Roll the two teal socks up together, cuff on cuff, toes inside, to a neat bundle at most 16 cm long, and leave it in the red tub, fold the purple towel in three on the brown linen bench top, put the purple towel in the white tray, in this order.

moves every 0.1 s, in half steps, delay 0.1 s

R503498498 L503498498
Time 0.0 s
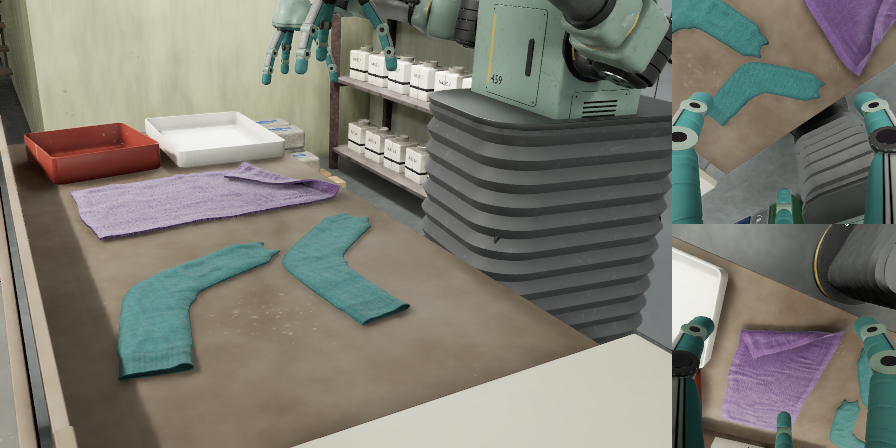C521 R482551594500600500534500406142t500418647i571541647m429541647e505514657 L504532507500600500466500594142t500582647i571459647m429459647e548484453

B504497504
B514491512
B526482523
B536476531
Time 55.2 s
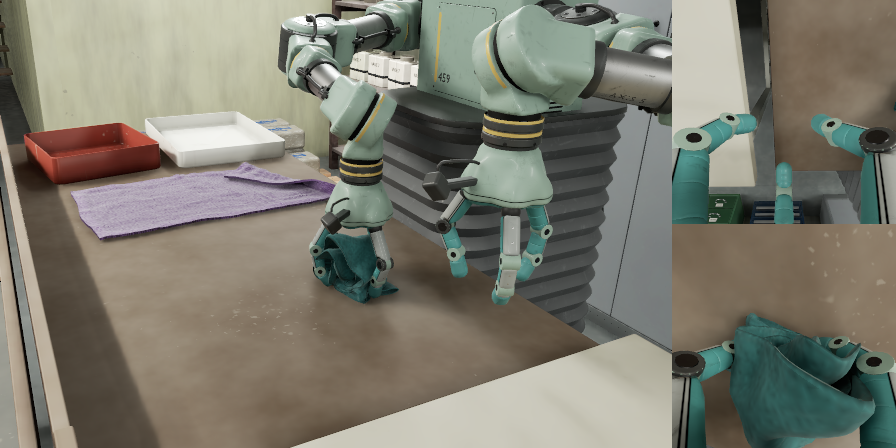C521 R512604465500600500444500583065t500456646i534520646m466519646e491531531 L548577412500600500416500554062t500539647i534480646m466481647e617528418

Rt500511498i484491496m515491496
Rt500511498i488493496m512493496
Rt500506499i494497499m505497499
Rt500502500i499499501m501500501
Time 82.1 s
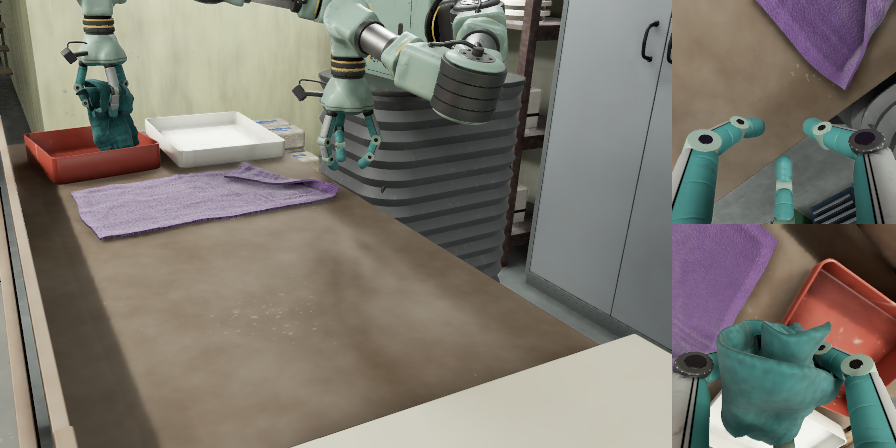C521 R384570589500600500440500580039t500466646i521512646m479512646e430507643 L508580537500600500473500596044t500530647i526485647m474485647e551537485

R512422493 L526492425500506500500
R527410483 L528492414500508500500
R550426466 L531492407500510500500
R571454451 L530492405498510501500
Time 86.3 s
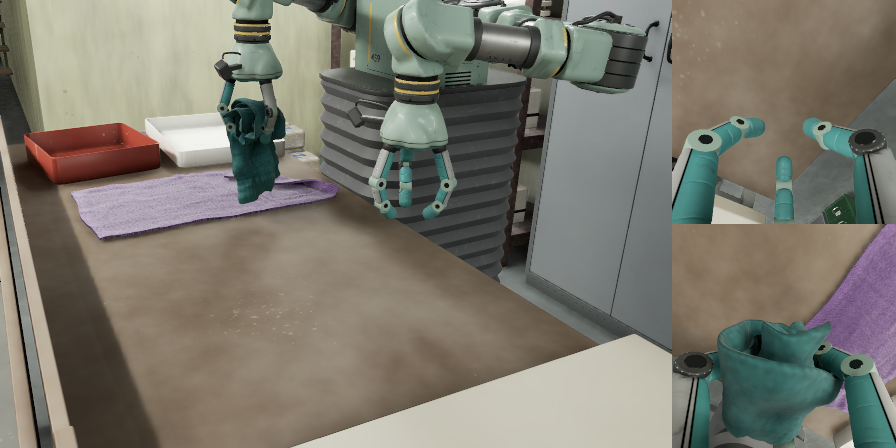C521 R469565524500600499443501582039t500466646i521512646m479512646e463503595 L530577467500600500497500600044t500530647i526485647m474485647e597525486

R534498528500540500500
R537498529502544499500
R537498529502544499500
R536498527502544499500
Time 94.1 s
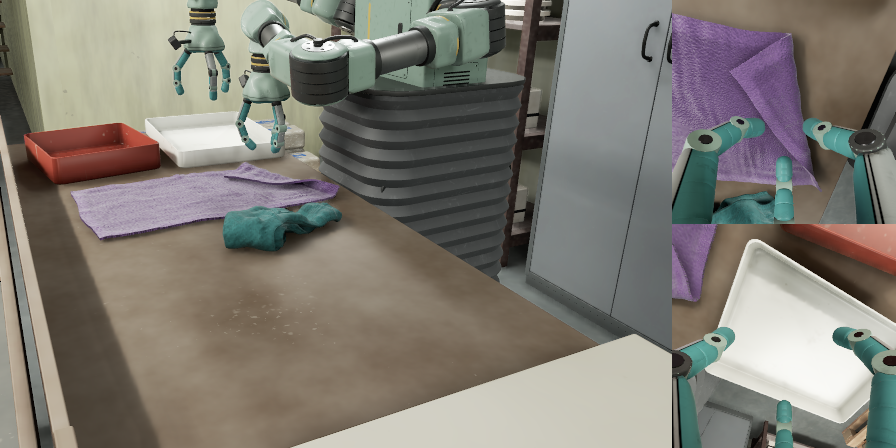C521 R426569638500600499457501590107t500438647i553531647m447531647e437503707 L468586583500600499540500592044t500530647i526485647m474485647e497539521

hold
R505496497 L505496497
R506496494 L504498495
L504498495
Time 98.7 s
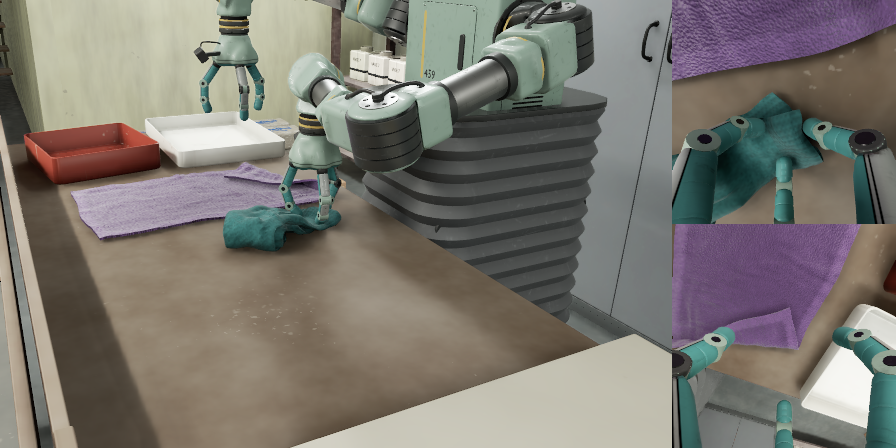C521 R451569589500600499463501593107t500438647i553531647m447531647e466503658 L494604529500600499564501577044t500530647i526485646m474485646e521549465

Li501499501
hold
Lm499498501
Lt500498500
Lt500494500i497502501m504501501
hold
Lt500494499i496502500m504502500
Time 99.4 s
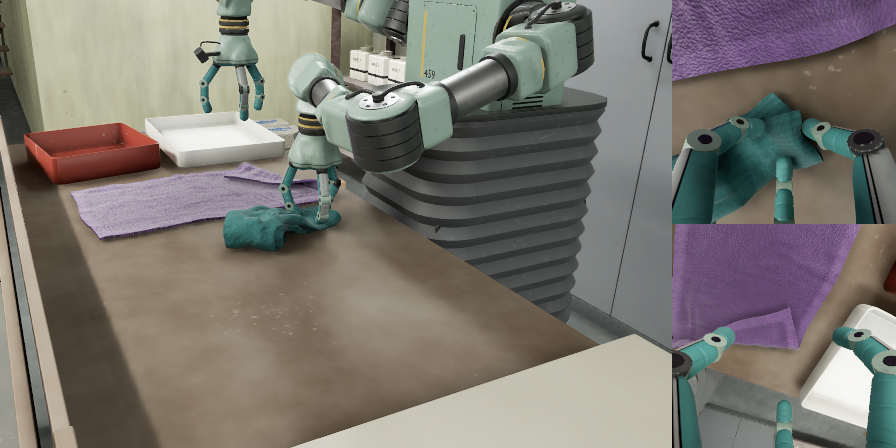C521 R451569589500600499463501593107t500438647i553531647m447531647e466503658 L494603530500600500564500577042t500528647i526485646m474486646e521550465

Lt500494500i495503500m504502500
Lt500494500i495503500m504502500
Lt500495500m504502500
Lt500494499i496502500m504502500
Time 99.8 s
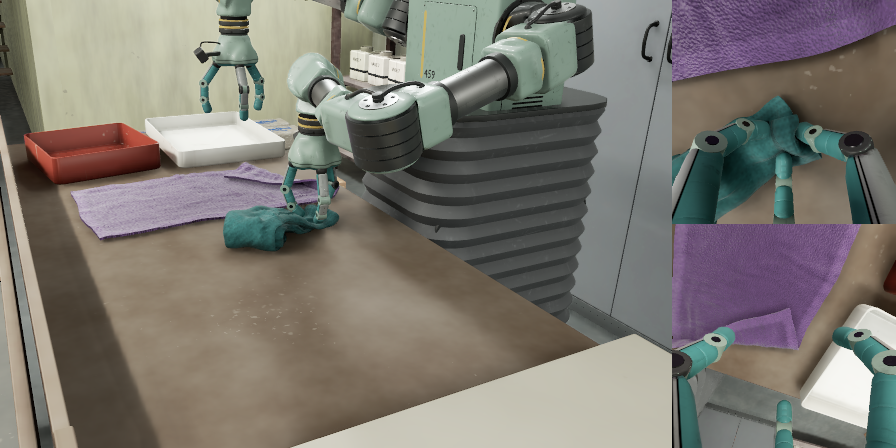C521 R451569589500600499463501593107t500438647i553531647m447531647e466503658 L494603529500600500564500577029t500520647i521488647m479488646e521549465

Lt500494499i496502500m503502500
Lt500495500i496502500m503502500
Lt500496500i496502500m503502500
Lt500496500i496502500
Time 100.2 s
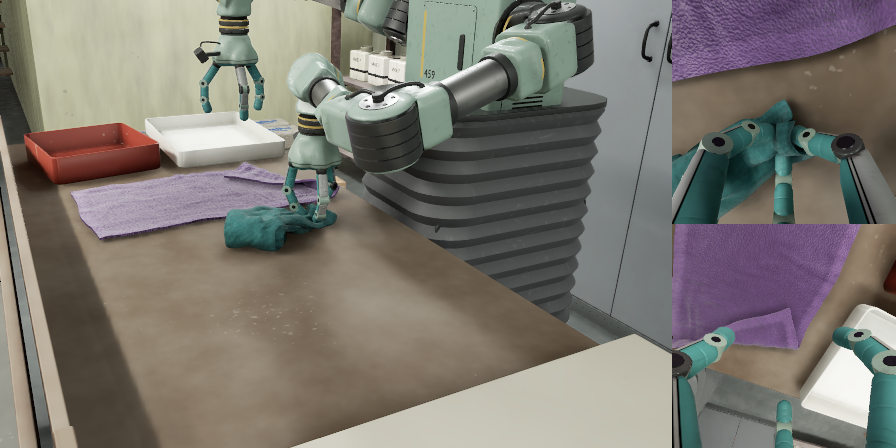C521 R451569589500600499463501593107t500438647i553531647m447531647e466503658 L494603529500600500564500577019t500514646i516491646m483490646e521550465

Lt500495500m503502501
Lt500495500i496502500
Lt500495500m503502501
L503504498t500494499i496503500m504503500
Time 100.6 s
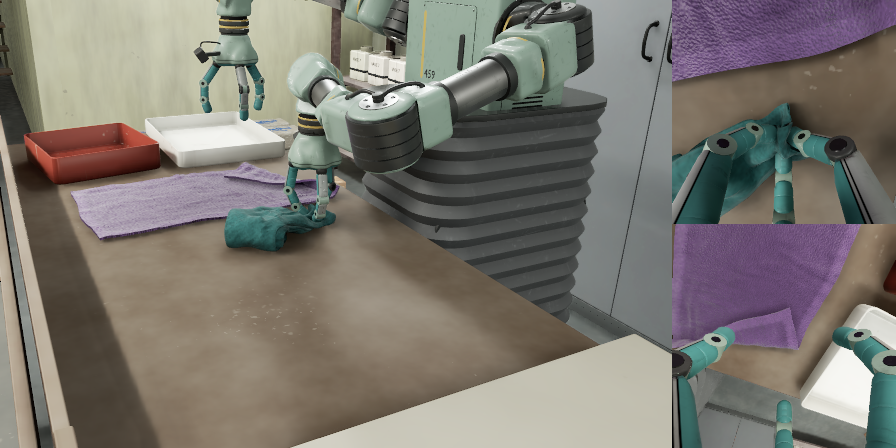C521 R451569589500600499463501593107t500438647i553531647m447531647e466503658 L494603529500600500564500577013t500510647i513492647m485491647e521550465

Lt500493499i495503500m505503500
L503504498t500496498i499501499m501501499
L504502500t500491496i492505496m508505496
Lt500486492i485509491m514509492
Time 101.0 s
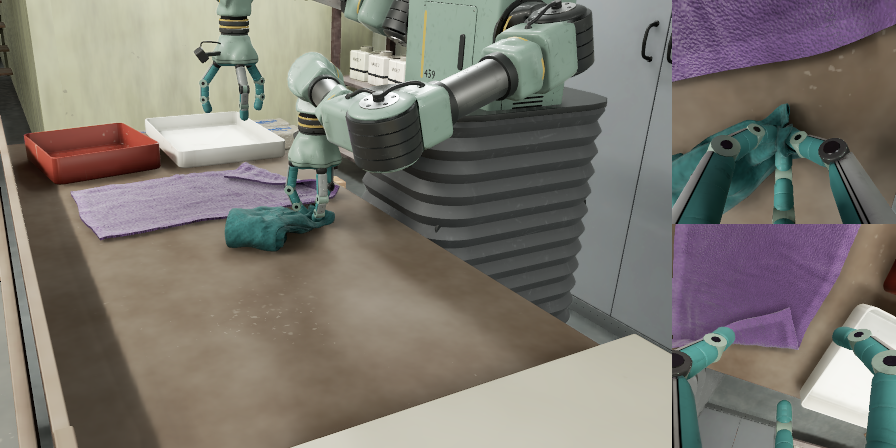C521 R451569589500600499463501593107t500438647i553531647m447531647e466503658 L494603529500600500564500577009t500507648i513492647m487492647e521549465

Lt500484491i481512489m518511490
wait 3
L503502498
hold
hold
L503478493505492497500
L503458486512486493500
L501432476519476488500
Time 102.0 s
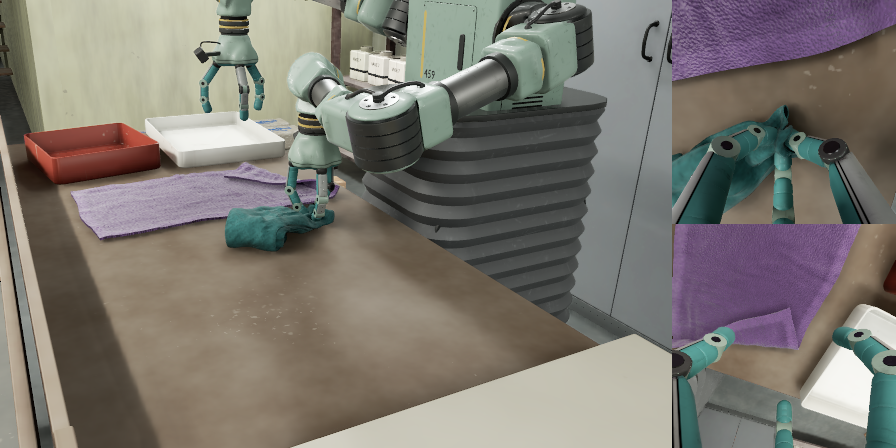C521 R451569589500600499463501593107t500438647i553531647m447531647e466503658 L494603529500600501563499578006t500506647i511492647m489493646e521549464

L501418468523472483500
L500412455525468484500e535484454
L499414442526468486500e545490448
L500422425528468487500
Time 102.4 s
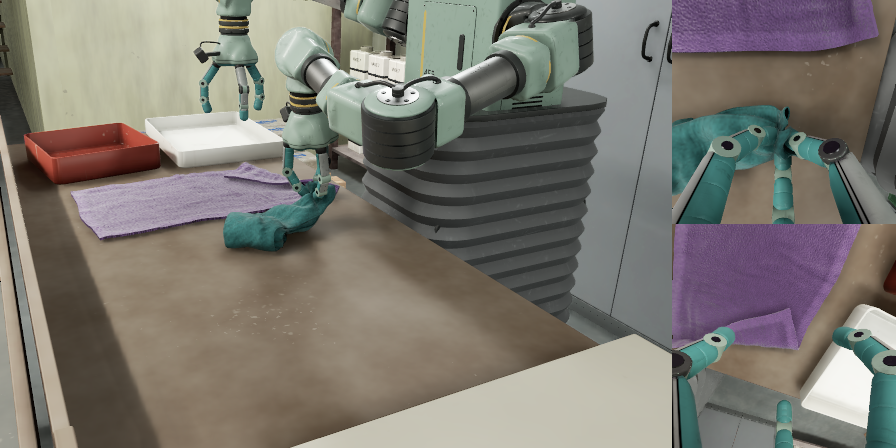C521 R451569589500600499463501593107t500438647i553531647m447531647e466503658 L494589524508599515548483586006t500506647i511492647m489493646e526546457

L501430415529468489500
L501440405529468489500
L500448398530468491500
L500458391531468492500
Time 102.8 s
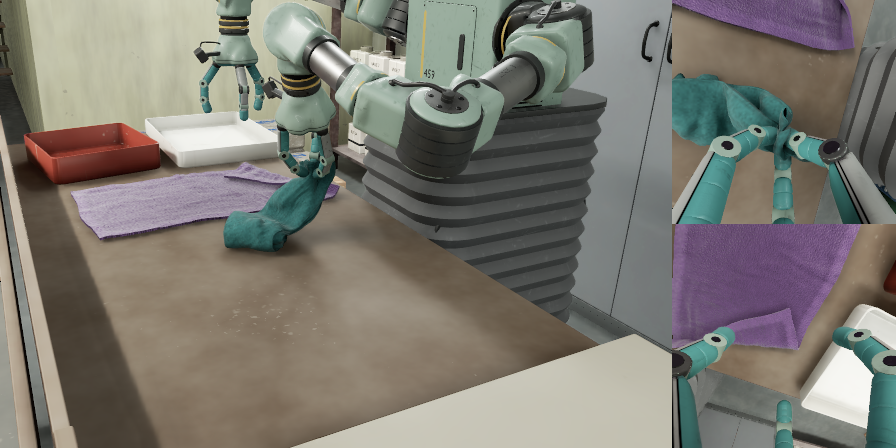C521 R451569589500600499463501593107t500438647i553531647m447531647e466503658 L494576510510593534528464589005t500506647i511492647m490492646e538544446

L500468384530468495500
L501482381530468495500e577510461
L501494381529468498500e571516470
L500508384529468498500
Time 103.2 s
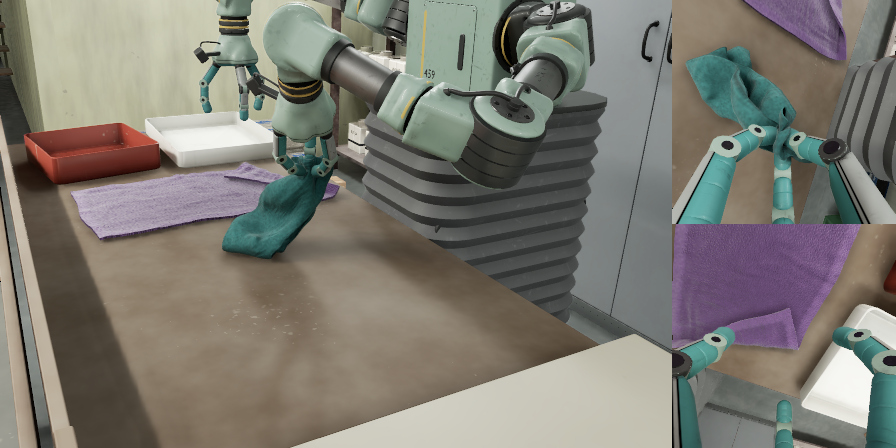C521 R451569589500600499463501593107t500438647i553531647m447531647e466503658 L493569489504584554508446584005t500506647i511492647m490492646e553545436

L500518387529468501500
L501530393530468502500
L503540399529468505500
L503552411529468505500
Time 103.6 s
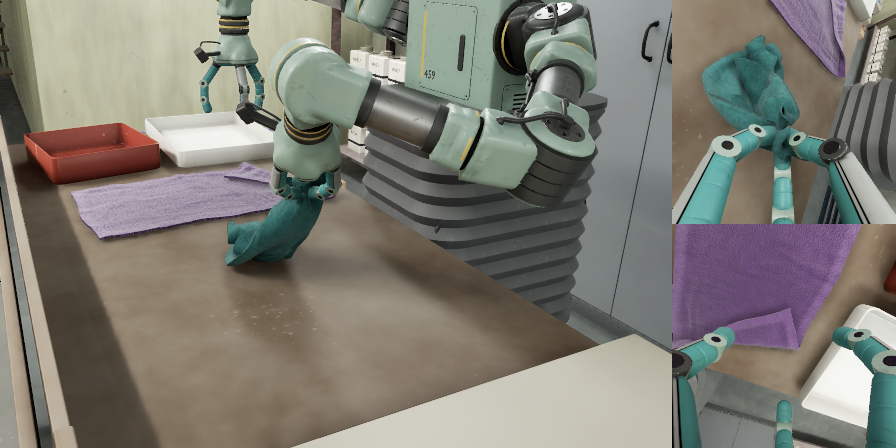C521 R451569589500600499463501593107t500438647i553531647m447531647e466503658 L493572468492572569492431572005t500506647i511492647m490492646e565548432

L503562422528468506500
L503570437527468509500
L503574448527468509500
L504572465525470510500
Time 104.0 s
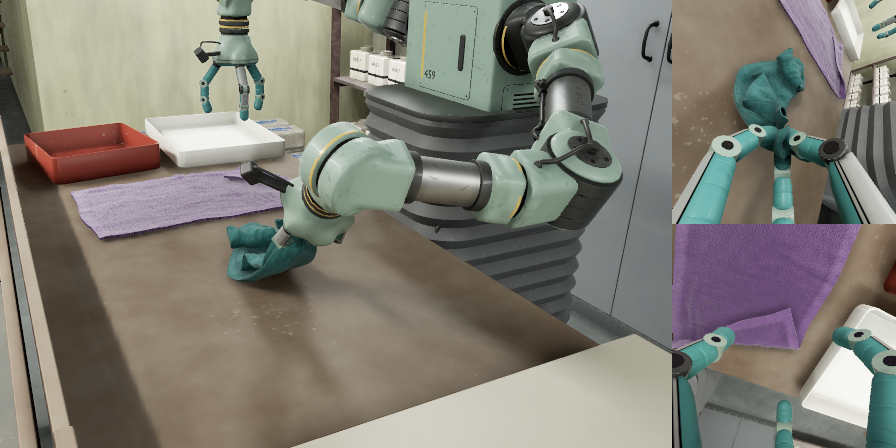C521 R451569589500600499463501593107t500438647i553531647m447531647e466503658 L492583453474558578482418555005t500506647i511492647m490492646e573556433

L504566476521474511500
L503554486515480509500
L502538492513486506500
L501522497507492503500
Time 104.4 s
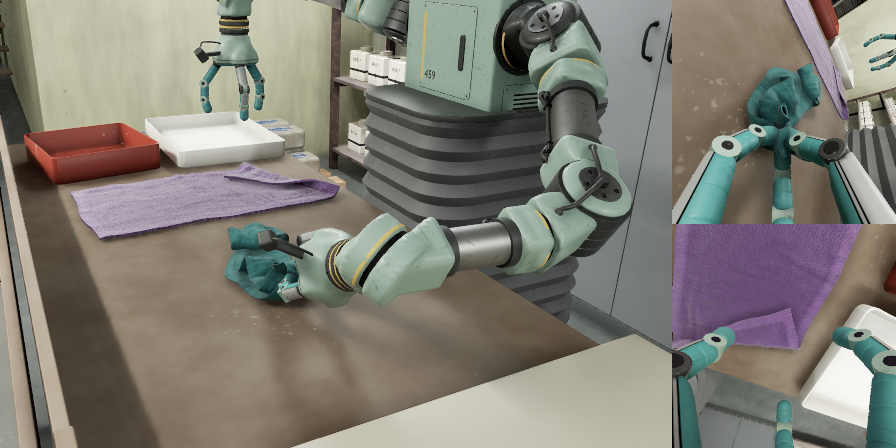C521 R451569589500600499463501593107t500438647i553531647m447531647e466503658 L492595447458544579480410539005t500506647i511493647m490492646e579565436

hold
L502498503500498500500
L502496503
hold
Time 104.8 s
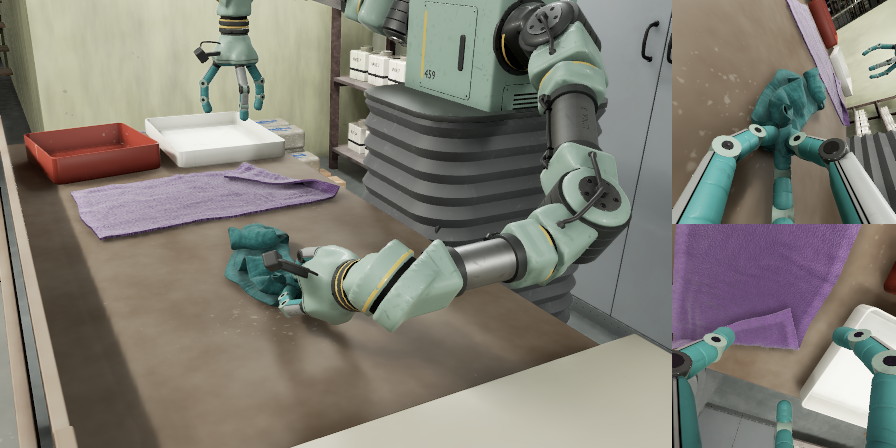C521 R451569589500600499463500593107t500438647i553531647m447531647e466503658 L492598447454541579479409535005t500506647i511493647m490492646e579567437

hold
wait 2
L500496504e492508505
hold
hold
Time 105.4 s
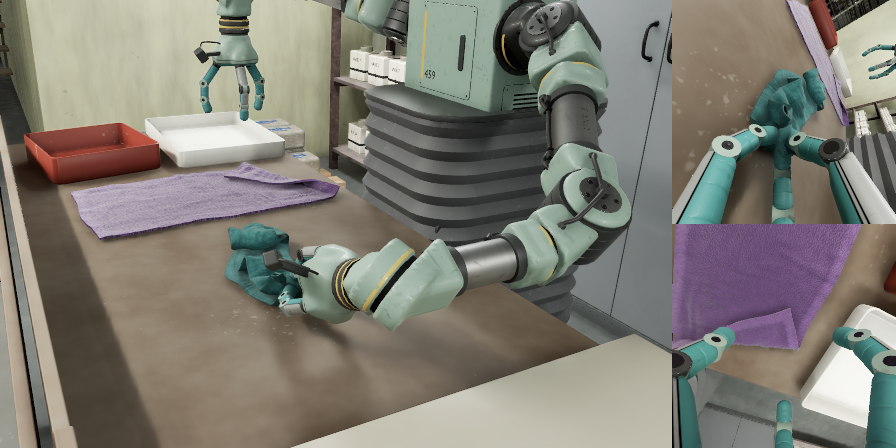C521 R451569589500600499463500593107t500438647i553531647m447531647e466503658 L492598447454541579479409535005t500506647i511493647m490492646e580568437

hold
L518498495500494500500
L533498489498490501500
L549498481498484501500
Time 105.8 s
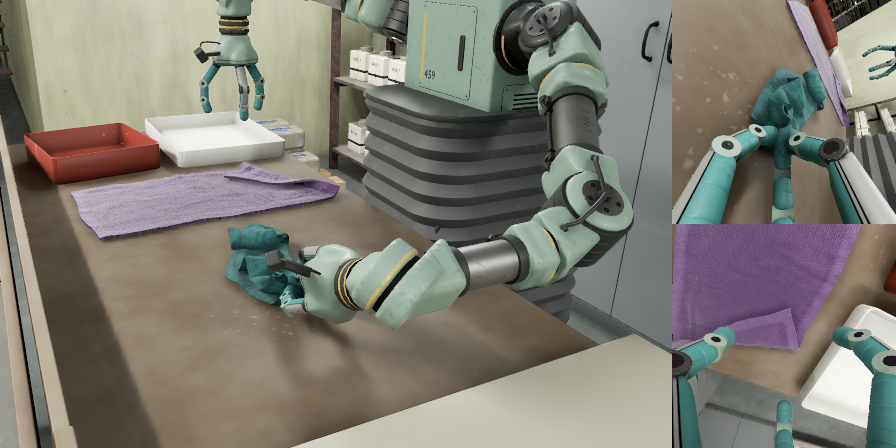C521 R451569589500600499463501593107t500438647i553531647m447531647e466503658 L493598446452541578478409535005t500506647i511493647m490492646e580569437

L553498479500482500500
L555498479500480500500
L554498480500482500500
L546500483501484502500
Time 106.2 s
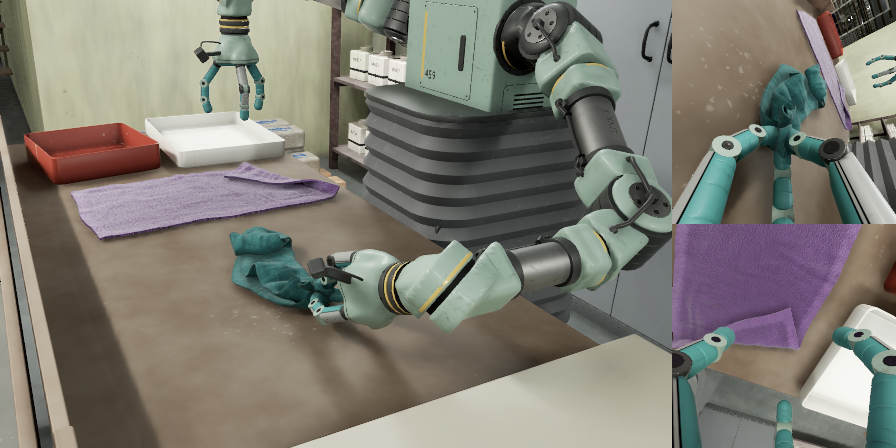C521 R452569589500600499463501593107t500438647i553531647m447531647e466503658 L503599442444541572475409533005t500506647i511493647m490492646e594569437

L536500487501488502500
L524498492501492502500
hold
hold
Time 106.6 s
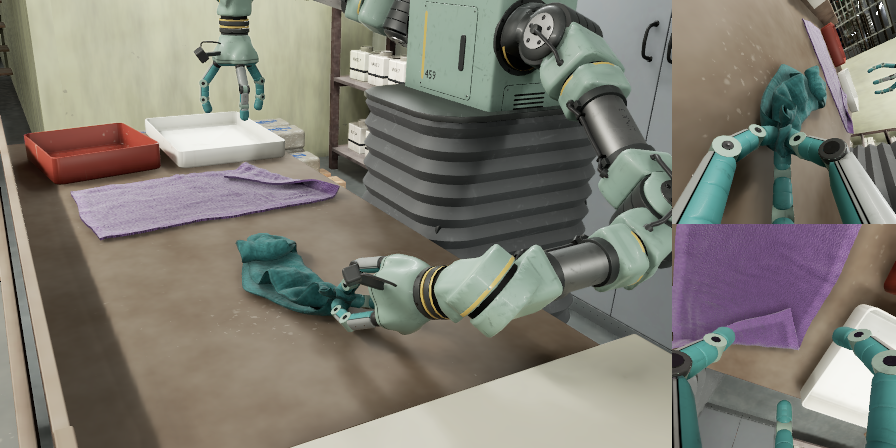C521 R451569589500600499463500593107t500438647i553531647m447531647e466503658 L508599440438540568473409530005t500506647i511493647m490492646e604569437

hold
hold
L501498502
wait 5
L503496501499500498500
L505496497498500497500t500491494i487508491m510508493
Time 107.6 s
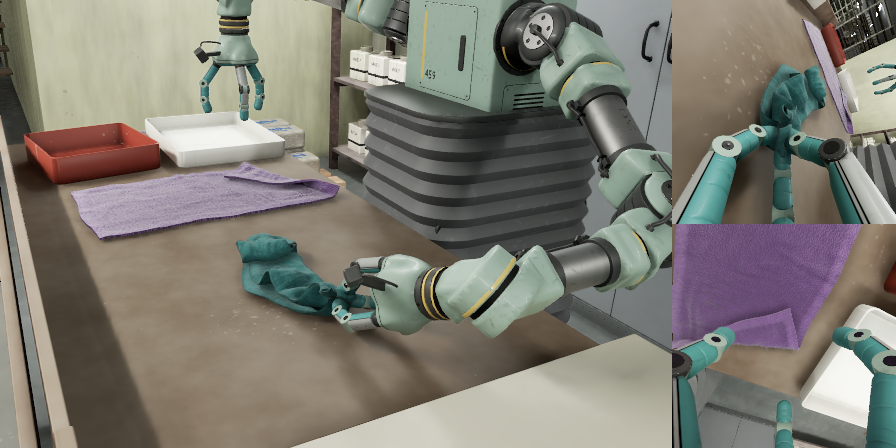C521 R451569589500600499463500593107t500438647i553531647m447531647e466503658 L508599440438540568473408530005t500506647i511493647m490492646e604569437

L506496494t500508498i501500497m497500498
L506496494496500498500t500522499i514493499m484493500
L507496496496500498500i518490501m481490502
L508494495495500496500t500520501m484491502
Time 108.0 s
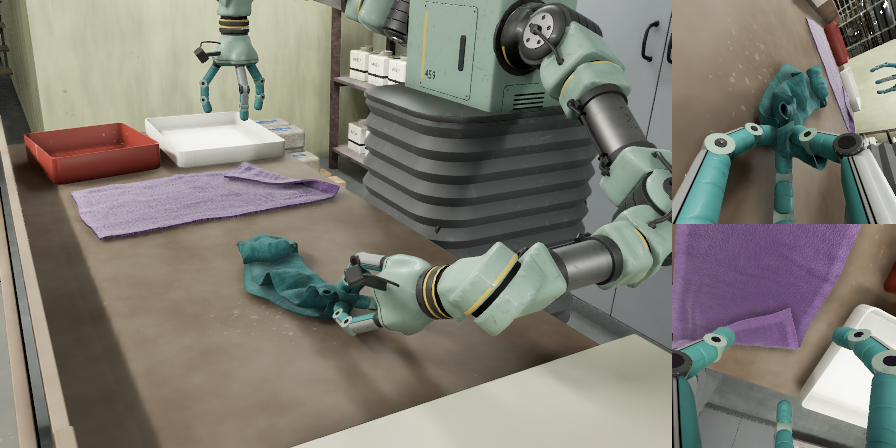C521 R451569589500600499463500593107t500438647i553531647m447531647e466503658 L509599438439543567471410532024t500520646i517490645m483490645e604567437

L511494491493500493500t500510501m492496501
L515490486488500489500t500505500i503499500
L522486479479500482500
L526478474472500478500
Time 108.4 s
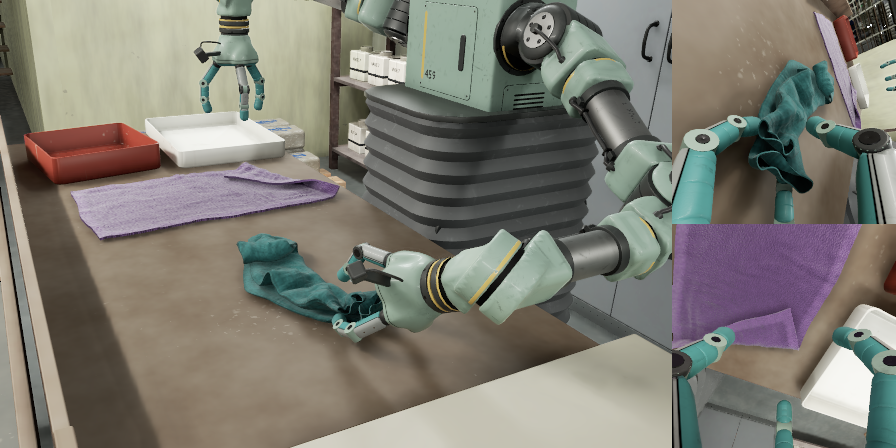C521 R451569589500600499463500593107t500438647i553531647m447531647e466503658 L511598436442550564466413536050t500533647i528483647m471484647e605565436

L526464477466502479500
L518450487462504481500
L507442503461508487500
L494442520460510490500
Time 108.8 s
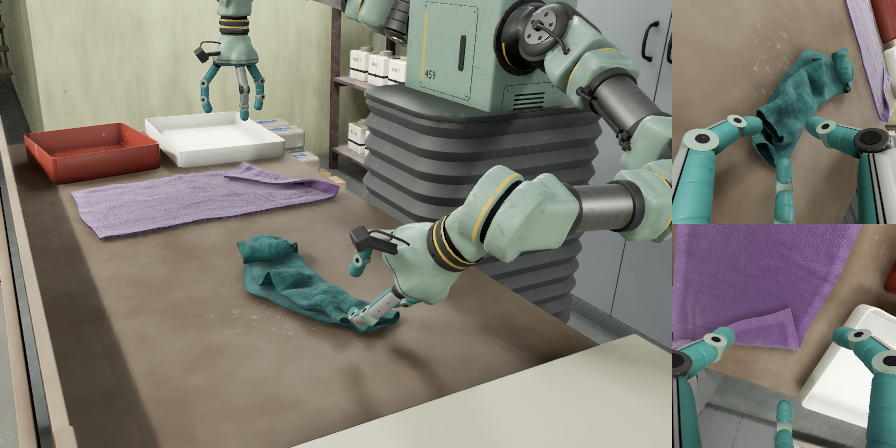C521 R452569589500600500463500593107t500438647i553531647m447531647e466503658 L515592432450570552457428555050t500533646i529484647m471484647e608554432

L481456541460512492500
L470472557461514491500
L463488568460514490500
L459496573462514488500
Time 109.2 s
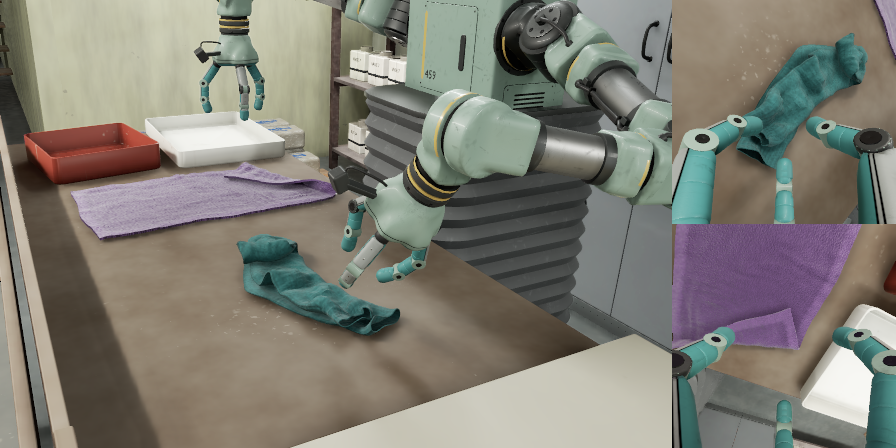C521 R451569589500600499463500593107t500438647i553531647m447531647e466503658 L512586439459584536458447574050t500533646i529484647m471484647e606549429

L458498576462514488500
L458498576462516488500
L458498576462516488500
L458498576464516487500
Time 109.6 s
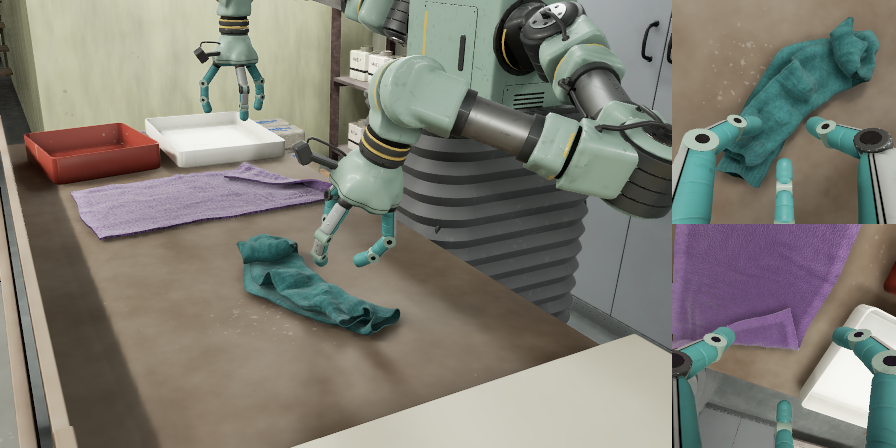C521 R451569589500600500463500593107t500438647i553531647m447531647e466503658 L504586452468593518463471588050t500533646i529484647m471484647e592549429

L458500576464516485500
L458500576464516485500
L459500578465518482500
L459498578465518482500e365448538
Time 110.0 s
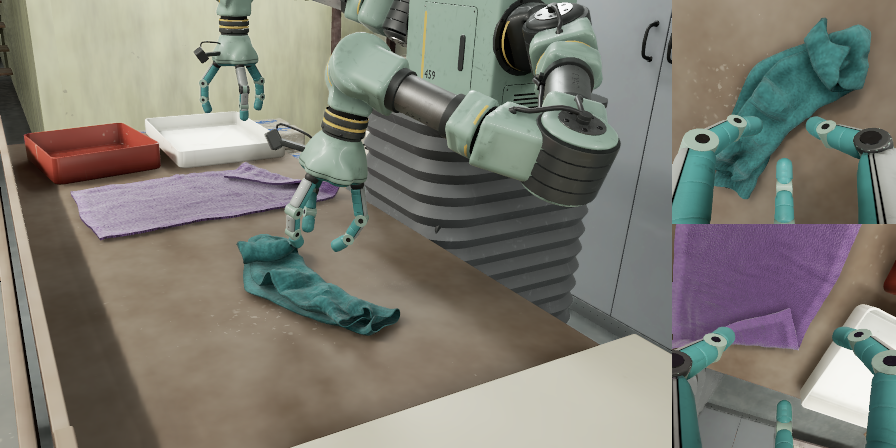C521 R451569589500600499463500593107t500438647i553531647m447531647e466503658 L496587465478598498471495595050t500533646i529484647m471484647e570547431

L460498575465516482500e367426544
L460500575467516481500e366418558
L461502574468516480500e371420572
L462500571468516480500e376422585
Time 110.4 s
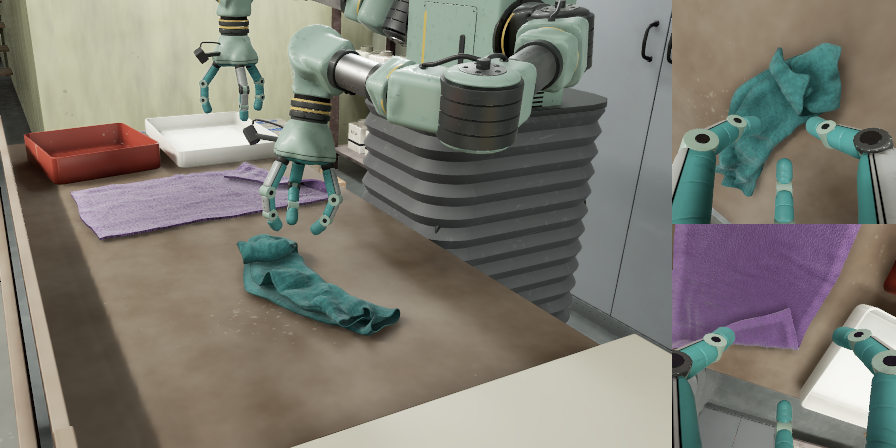C521 R451569589500600499463500593107t500438647i553531647m447531647e466503658 L488587478489597478482520596050t500533646i529484647m471484647e545535438

L467500564471514480500e395434588
L471500556475512483500e412452586
L478500544482510486500e434470572
L485500533486506490500e452480559
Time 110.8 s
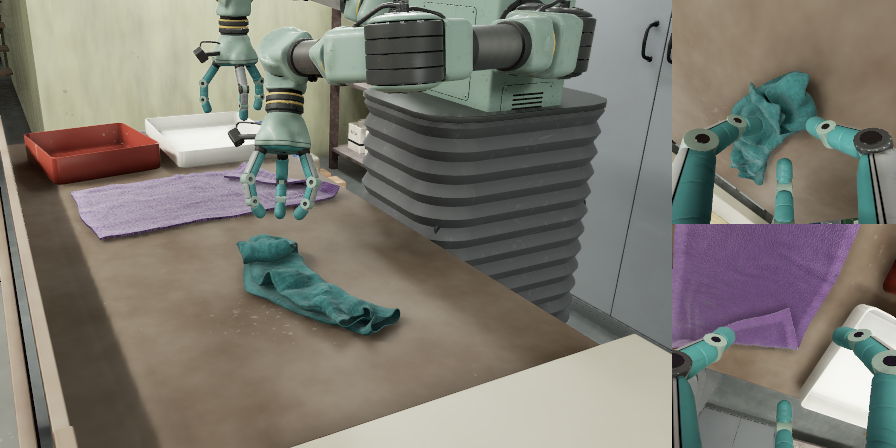C521 R451569589500600499463501593107t500438647i553531647m447531647e466503658 L482587490498592461494539592050t500533646i529484647m471484647e525522454

L492498517494504494500e475484532
Le490498514
hold
L503496501
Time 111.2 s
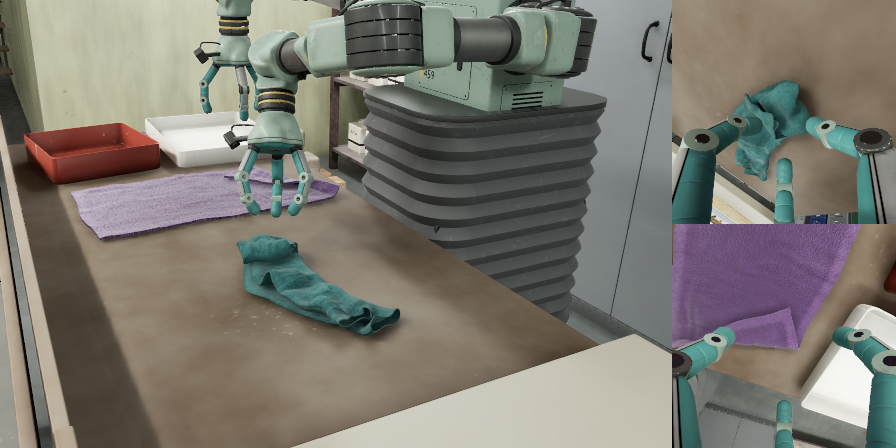C521 R451569589500600499463501593107t500438647i553531647m447531647e466503658 L480588493501590457498543590050t500533646i529484647m471484647e519519462

L503498501500500500500
R503498501
L502500499
L504518491500506500500
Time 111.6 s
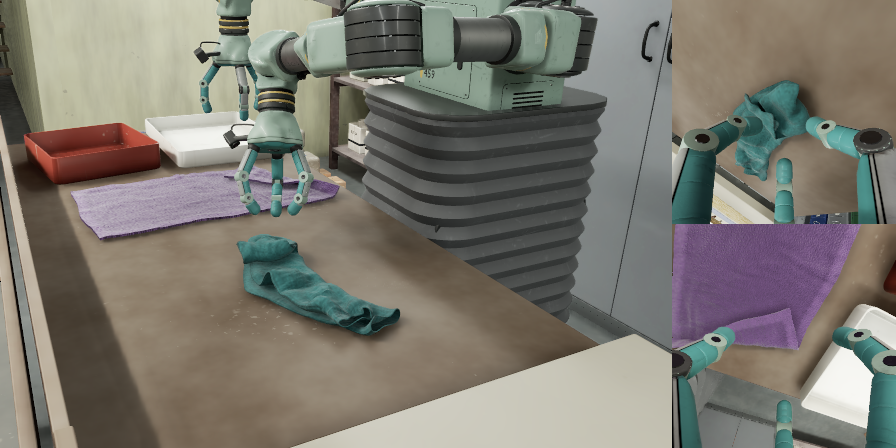C521 R451569589500600499463501593107t500438647i553531647m447531647e466503658 L480588493501590457498543590050t500533646i529484647m471484647e519519462

L505538485500512500500
L505554485500512500500
L503554489501508502500e501526497
L503548493
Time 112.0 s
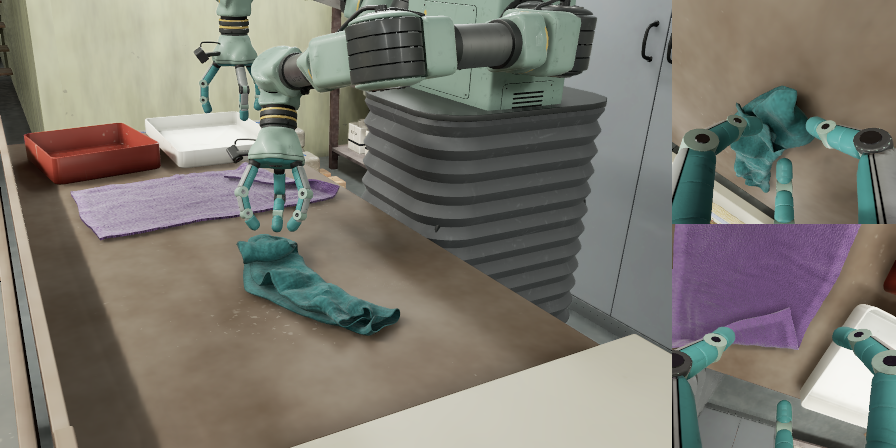C521 R451569589500600499463501593107t500438647i553531647m447531647e466503658 L480595491499590457503543590050t500533646i529484647m471484647e520523460

L503534498
L503518501
hold
Lt500501501
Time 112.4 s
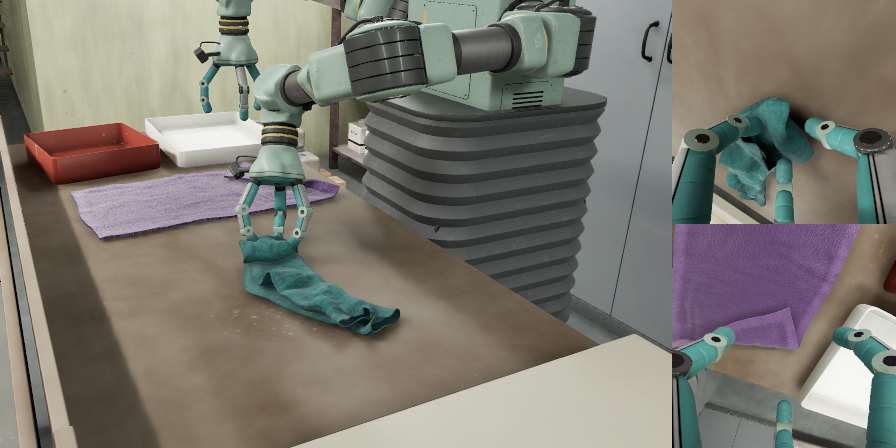C521 R451569589500600499463501593107t500438647i553531647m447531647e466503658 L480601491498591458504542590049t500532646i529484647m471484647e519526460

hold
Lt500502501
hold
Lt500503501
L502502496t500497501i495503500m505502500
Lt500496501
L503504498t500496500m505502500
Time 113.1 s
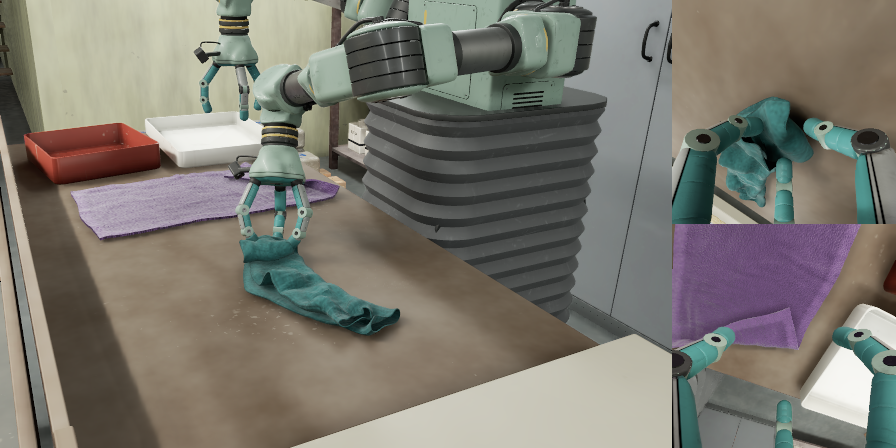C521 R451569589500600499463501593107t500438647i553531647m447531647e466503658 L480601491498591458504542591045t500530646i527485647m473485647e520526460

L503504498t500495500i495503500m505503500
Lt500495500i495503500m505503500
L503502498i495503500m505503500
L503502498t500496501i495503500m505503500
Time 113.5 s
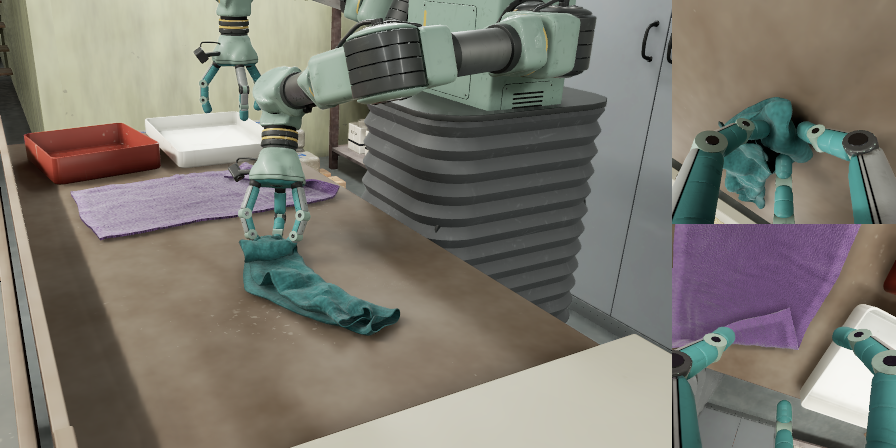C521 R451569589500600499463501593107t500438647i553531647m447531647e466503658 L480602490498591458504542591032t500522646i521488647m479488647e520527460

L503504498t500496501i495503500m505503500
Lt500496500i495503499m505503499
L501504497t500495500i494503499m506503499
L501504497t500496500m505503499
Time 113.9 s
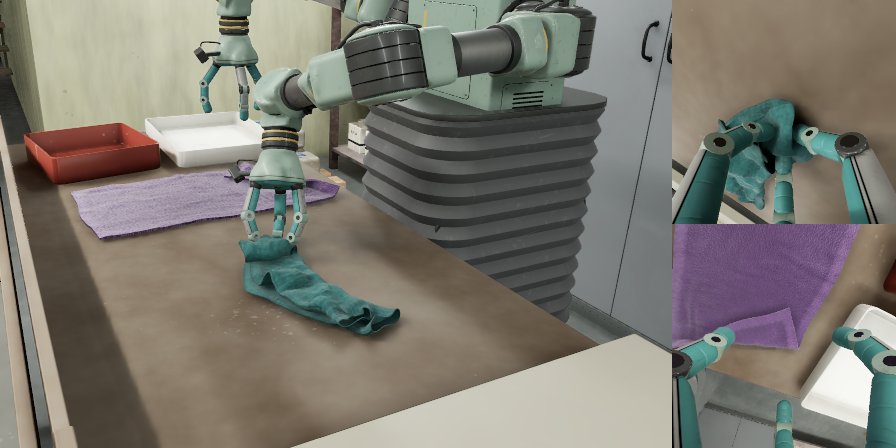C521 R451569589500600499463501593107t500438647i553531647m447531647e466503658 L480603490498591458504542591021t500517646i516491647m483490647e520527460

Lt500496501i495503500m505503500
L503504498t500496501i495503500m505503500
Lt500496500i495504499m505504499
L503506498t500494500i493505499m507505499
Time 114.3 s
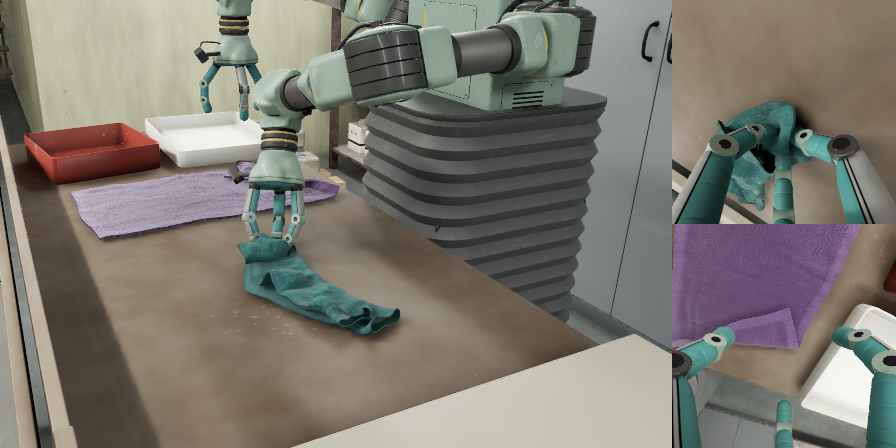C521 R451569589500600499463501593107t500438647i553531647m447531647e466503658 L480603490498591458504542590013t500511647i514491648m487491648e519527461

Lt500496500i498502499m503503499
Lt500495497i491506495m508506495
L505508497t500490495i485510492m515510492
Lt500487493i481513489m518512489
L503504498
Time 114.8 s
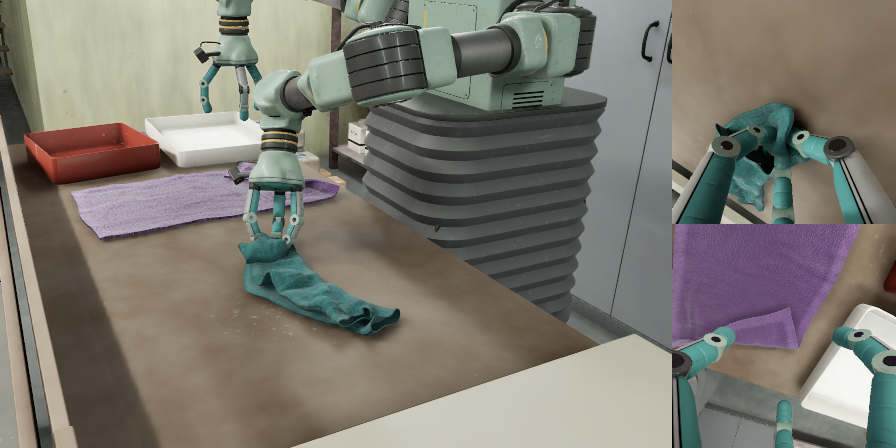C521 R451569589500600499463501593107t500438647i553531647m447531647e466503658 L480603490498590457504543590008t500509647i511491648m489492648e519527461

Li483512490
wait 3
L504492495509496499500
L506486494519490500500
L507478489528484499500
L508470486533480500500
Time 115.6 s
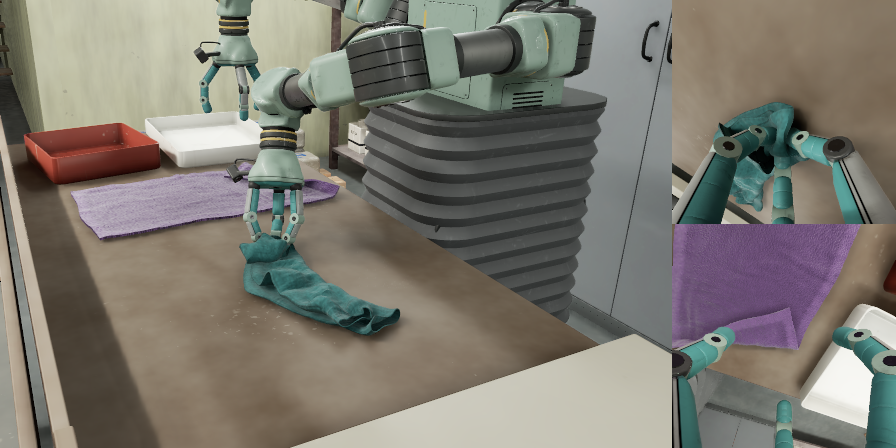C521 R451569589500600499463501593107t500438647i553531647m447531647e466503658 L480602490499592462502538592007t500508647i510492648m489492647e521527459

L509464480536478501500
L511462476537476503500
L513464473536476505500
L514466470538476507500
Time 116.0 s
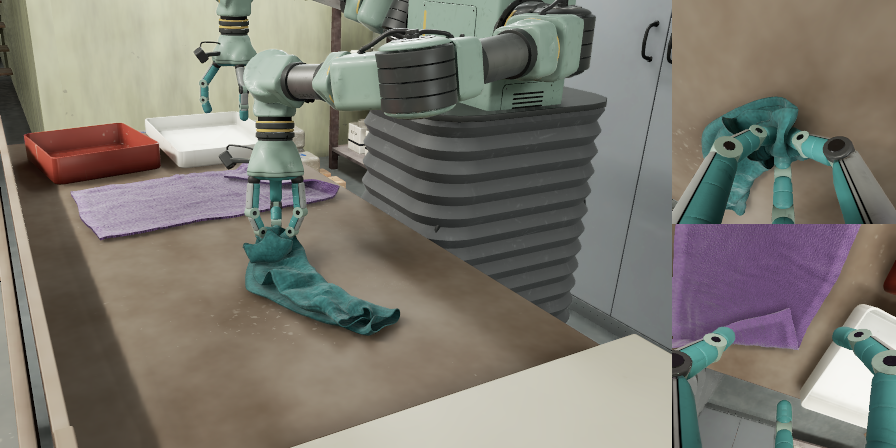C521 R451569589500600499463501593107t500438647i553531647m447531647e466503658 L481597488502598483489517598007t500509647i510493648m490493647e530529449

L516470466536478508500
L518472461536478508500
L521476458535478511500
L520476457536476513500
